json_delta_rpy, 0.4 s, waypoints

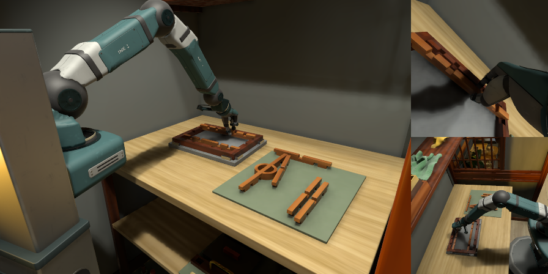R 711 -199 49, 13 -7 -99, 95 -28 14, 3, tips 15 34 124, 16 59 125, 6 45 62. Base. Camera -347 -526 452, 86 37 -36, 38 -92 -3

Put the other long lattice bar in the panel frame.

{"arm": {"position": {"x": -8.3, "y": 2.8, "z": -4.8}, "rotation": {"roll": 0.1, "pitch": -0.1, "yaw": 0.2}, "grip": 0.00, "thumb": {"thumb_x": 0.2, "thumb_y": 6.4, "thumb_z": -2.0}, "index": {"index_x": 0.7, "index_y": -6.3, "index_z": -1.9}, "middle": {"middle_x": -0.1, "middle_y": -0.2, "middle_z": 0.7}}, "base": {"forward": 0.1, "left": 0.0, "turn_left": 0.0}}
